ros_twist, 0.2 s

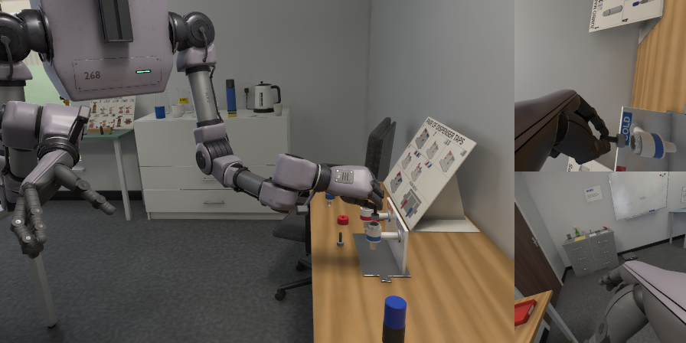R 455 -211 289, 68 29 -67, 38 -93 -2, 96, tips 15 -12 123, 26 105 124, 5 106 125, -16 106 122, -40 102 103. L 521 417 164, 2 77 -64, -90 -25 -34, 0, tips 15 -38 125, 21 -57 126, 5 -43 70, -11 -40 62, -27 -38 57. Base. Camera 1054 -288 525, -78 55 -30, 58 81 -5

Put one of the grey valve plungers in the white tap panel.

right_twist: {linear: {x: 0.000, y: 0.000, z: 0.000}, angular: {x: 0.00, y: 0.00, z: 0.00}}
right_gripper: {position: 0.096}
right_thumb: {thumb_x: 0.000, thumb_y: 0.000, thumb_z: 0.000}
right_index: {index_x: 0.000, index_y: 0.000, index_z: 0.000}
right_middle: {middle_x: 0.000, middle_y: 0.000, middle_z: 0.000}
right_ring: {ring_x: 0.000, ring_y: 0.000, ring_z: 0.000}
right_little: {little_x: 0.000, little_y: 0.000, little_z: 0.000}
left_twist: {linear: {x: 0.001, y: -0.001, z: -0.031}, angular: {x: -0.05, y: -0.04, z: 0.00}}
left_gripper: {position: 0.000}
left_thumb: {thumb_x: 0.000, thumb_y: 0.000, thumb_z: 0.000}
left_index: {index_x: 0.000, index_y: 0.000, index_z: 0.000}
left_middle: {middle_x: 0.000, middle_y: 0.000, middle_z: 0.000}
left_ring: {ring_x: 0.000, ring_y: 0.000, ring_z: 0.000}
left_little: {little_x: 0.000, little_y: 0.000, little_z: 0.000}
cmd_vel: {linear: {x: 0.000, y: 0.000}, angular: {z: 0.00}}
